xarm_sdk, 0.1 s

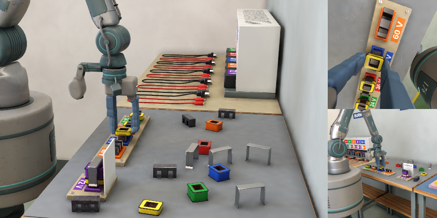R 338 -181 47, 1 -1 -100, -92 39 -1, 43. Camera 152 -1392 481, 25 92 -29, 97 -26 0
arm.set_servo_cartesian([337.9, -180.9, 47.3, -179.5, -0.2, -113.1])
arm.set_gripper_position(406)

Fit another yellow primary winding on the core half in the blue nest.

arm.set_servo_cartesian([338.1, -180.6, 37.0, -179.4, -0.2, -113.1])
arm.set_gripper_position(349)
